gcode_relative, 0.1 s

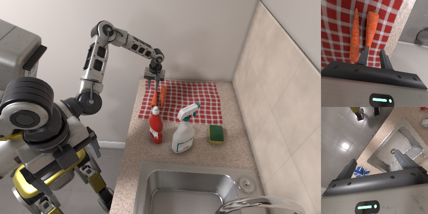R 341 39 409, 0 0 -100, 0 100 0, 110. L -6 634 77, -8 -10 -99, -79 -60 12, 31. Base. Camera 623 20 822, -47 51 -72, 73 68 0

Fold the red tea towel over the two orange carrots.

T2 G91 G1 X-9.8 Y-9.0 Z-13.6 A1.5 B-1.4 C0.0 S31.5
